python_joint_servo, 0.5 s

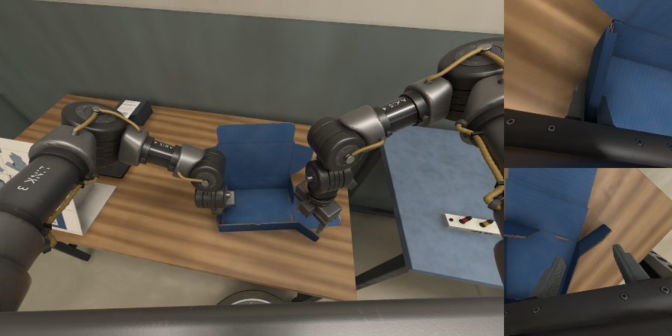R joints 93 21 -118 127 -67 -11 70, 368 -173 118, -4 -2 -100, -84 -54 5, 72. L joints 77 10 -118 103 -65 -41 5, 475 95 22, 37 1 -93, 3 -100 0, 9. Torso joints 789. Base. Head -2 53. Camera 122 -3 696, 60 -2 -80, -3 -100 0
right.servo_j([1.625, 0.371, -2.061, 2.224, -1.174, -0.193, 1.225])
right.gripper.move(0.072)
left.servo_j([1.348, 0.169, -2.054, 1.801, -1.139, -0.711, 0.086])
left.gripper.move(0.009)
torso.move(0.789)
base.move(0.000, 0.000, 0.000)
head.move(-0.028, 0.933)

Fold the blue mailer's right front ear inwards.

right.servo_j([1.488, 0.400, -2.095, 2.284, -1.144, -0.223, 1.745])
left.servo_j([1.330, 0.161, -2.075, 1.792, -1.129, -0.775, 0.095])
left.gripper.move(0.008)
torso.move(0.787)
